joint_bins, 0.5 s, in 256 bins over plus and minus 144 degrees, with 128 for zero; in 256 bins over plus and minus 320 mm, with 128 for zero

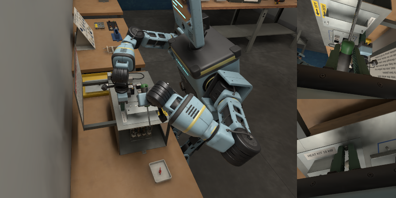R joints 131 -2 -107 74 111 -78 74, 503 63 975, -2 0 -100, -5 -100 0, 10. L joints 129 68 -81 113 -48 77 -41, 419 219 1141, -1 -66 -75, 100 0 -1, 28. Torso joints 422. Base. Camera 618 822 1715, -24 -71 -66, -96 27 6

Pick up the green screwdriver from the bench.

132 127 122 129 134 133 182 1 128 128 129 128 128 128 128 0 128 128 128 128
